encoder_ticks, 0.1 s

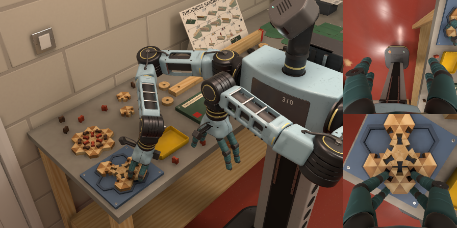R joints 82 68 -95 119 -114 87 25, 435 -311 43, 14 -24 -96, -87 -50 0, 41, tips 19 -29 131, 19 29 131, -19 29 131, -19 -29 131. L joints 105 9 -80 100 -73 99 4, 345 -51 245, 0 0 -100, 0 -100 0, 112, tips 19 66 131, 19 -66 131, -19 -66 131, -19 66 131. Torso joints 684. Base. Camera 974 441 1001, -54 -58 -61, -71 70 -3
2981,2816,962,3408,752,3036,2329,41,19,-29,131,19,29,131,-19,29,131,-19,-29,131,3245,2148,1137,3183,1219,3177,2090,112,19,66,131,19,-66,131,-19,-66,131,-19,66,131,684,0,0,2048

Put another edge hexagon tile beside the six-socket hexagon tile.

2975,2816,958,3406,745,3028,2331,27,18,-24,130,19,20,129,-19,23,130,-19,-22,130,3245,2148,1137,3183,1219,3176,2090,112,19,66,131,19,-66,131,-19,-66,131,-19,66,131,684,0,0,2048
